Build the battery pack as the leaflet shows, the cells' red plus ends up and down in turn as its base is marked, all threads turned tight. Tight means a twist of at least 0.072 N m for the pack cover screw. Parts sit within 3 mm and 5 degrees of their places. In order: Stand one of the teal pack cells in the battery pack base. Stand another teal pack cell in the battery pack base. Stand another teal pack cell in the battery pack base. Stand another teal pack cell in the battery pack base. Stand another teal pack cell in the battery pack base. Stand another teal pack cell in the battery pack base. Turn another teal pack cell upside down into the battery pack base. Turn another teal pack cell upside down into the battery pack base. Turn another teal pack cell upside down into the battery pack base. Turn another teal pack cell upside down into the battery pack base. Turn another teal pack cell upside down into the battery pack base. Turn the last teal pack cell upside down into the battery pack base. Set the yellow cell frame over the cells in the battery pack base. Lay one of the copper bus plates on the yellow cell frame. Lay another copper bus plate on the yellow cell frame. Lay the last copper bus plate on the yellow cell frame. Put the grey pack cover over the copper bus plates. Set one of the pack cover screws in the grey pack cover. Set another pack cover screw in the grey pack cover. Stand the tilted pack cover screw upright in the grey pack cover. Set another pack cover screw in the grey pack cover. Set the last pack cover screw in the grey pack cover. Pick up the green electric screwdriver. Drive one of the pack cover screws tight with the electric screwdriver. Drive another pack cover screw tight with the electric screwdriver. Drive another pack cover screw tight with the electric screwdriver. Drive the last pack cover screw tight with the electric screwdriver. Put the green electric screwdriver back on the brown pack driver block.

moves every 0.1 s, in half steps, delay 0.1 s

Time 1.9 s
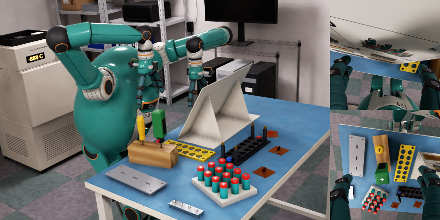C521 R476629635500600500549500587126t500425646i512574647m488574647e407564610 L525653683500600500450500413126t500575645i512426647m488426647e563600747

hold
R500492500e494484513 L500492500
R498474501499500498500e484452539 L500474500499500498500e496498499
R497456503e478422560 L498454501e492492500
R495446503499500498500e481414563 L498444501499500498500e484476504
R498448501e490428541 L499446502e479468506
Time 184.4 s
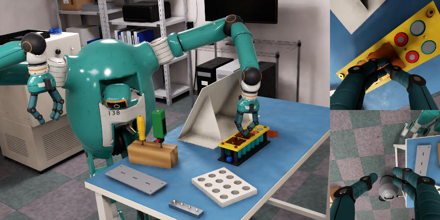C521 R399616563500600500567500574028t500477646i512522647m488522647e335583593 L568677640489599504598510516000t500507644i512496646m488498645e568581701

Lt500502500i500498500m500498500
Lt500503500i500497500m500496500
Lt500504500i500496500m500495500
Lt500507501i500491500m500492501
Lt500505501m500492501
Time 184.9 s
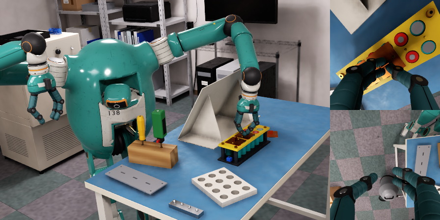C521 R399616563500600500567500574028t500477646i512522647m488522647e335583593 L568677640489599504598510516001t500511645i512493647m488493646e568581701

hold
Li500498500
L500498500t500502500
L500480500
L503460503500502500500t500501500
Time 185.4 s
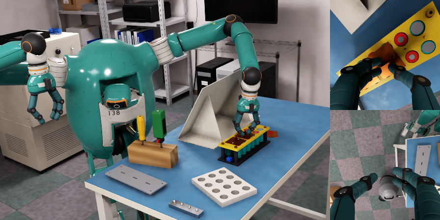C521 R399616563500600500567500574028t500477646i512522647m488522647e335583593 L568675640489599504598510516012t500516645i512486647m488486647e568581702

L516458517498514499500
L532472534498528499500
L540488543499536498500
L541500545497536497500
L543504546497538497500
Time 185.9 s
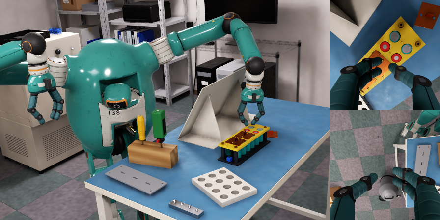C521 R399616563500600500567500574028t500477646i512522647m488522647e335583593 L576669648491600504599509492012t500516645i512486647m488486647e567580712

L541504545497538497500
L541504545497538497500
L541504545497536497500
L543504546497536497500
L543504546497538497500
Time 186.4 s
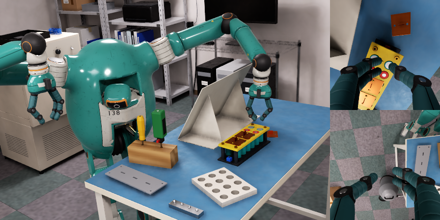C521 R399616563500600500567500574028t500477646i512522647m488522647e335583593 L588670661495600503590506457012t500516645i512486647m488486647e566582723

L541502545497538495500
L541504545497536495500
L541508545497536497500
L539516545497536497500
L533540537499530498500
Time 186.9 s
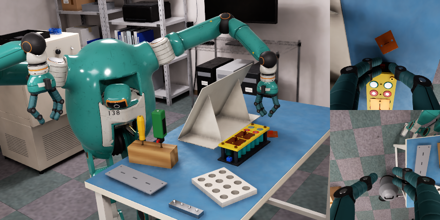C521 R399616563500600500567500574028t500477646i512522647m488522647e335583593 L599672673499600501570501429012t500516645i512486647m488486647e564583730

L526564526499524498500
L513566512
L505552506500504500500
L499528502
L500508500
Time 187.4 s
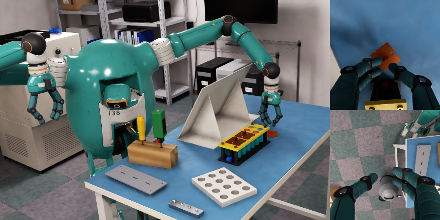C521 R399616563500600500567500574028t500477646i512522647m488522647e335583593 L603686677499600500562501421012t500516645i512486647m488486647e566585725

hold
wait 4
L499500498
hold
hold
hold
